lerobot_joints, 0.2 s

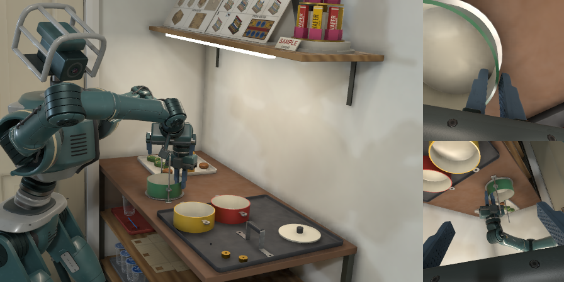R joints -51 146 60 102 -17 55 111, 399 -10 290, -22 68 -70, -95 -30 0, 110. L joints 113 85 -128 125 -97 77 125, 328 361 49, -1 0 -100, 99 -10 -1, 16. Torso joints 368. Base. Camera 842 -1462 725, -21 94 -26, 97 23 5
{"right_j1.pos": -51.5, "right_j2.pos": 145.8, "right_j3.pos": 60.4, "right_j4.pos": 101.6, "right_j5.pos": -17.4, "right_j6.pos": 55.4, "right_j7.pos": 111.1, "right_grip.pos": 100, "left_j1.pos": 113.5, "left_j2.pos": 84.5, "left_j3.pos": -128.3, "left_j4.pos": 125.2, "left_j5.pos": -96.6, "left_j6.pos": 77.0, "left_j7.pos": 124.6, "left_grip.pos": 14, "t1.pos": 367.7, "forward.pos": 0.0, "left.pos": 0.0, "turn_left.pos": 0.0}

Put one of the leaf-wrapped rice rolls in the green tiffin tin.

{"right_j1.pos": -51.5, "right_j2.pos": 145.8, "right_j3.pos": 60.4, "right_j4.pos": 101.6, "right_j5.pos": -17.4, "right_j6.pos": 55.4, "right_j7.pos": 111.1, "right_grip.pos": 100, "left_j1.pos": 114.3, "left_j2.pos": 84.9, "left_j3.pos": -127.5, "left_j4.pos": 125.4, "left_j5.pos": -95.7, "left_j6.pos": 78.4, "left_j7.pos": 124.3, "left_grip.pos": 14, "t1.pos": 367.7, "forward.pos": 0.0, "left.pos": -0.1, "turn_left.pos": 0.0}
